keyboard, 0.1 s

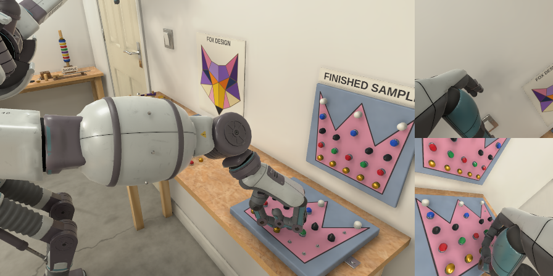R 139 474 482, 0 100 -1, 96 0 -29, 0, tips 24 49 133, 28 66 135, 8 55 92. L -284 0 1247, 30 93 19, -83 36 -42, 119, tips 22 14 152, 30 -130 154, 6 -130 154. Base. Camera 1346, -1 46 89, 100 3 0

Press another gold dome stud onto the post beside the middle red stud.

R> a1 f6 s1 index 1 -2 0 middle 0 1 -1
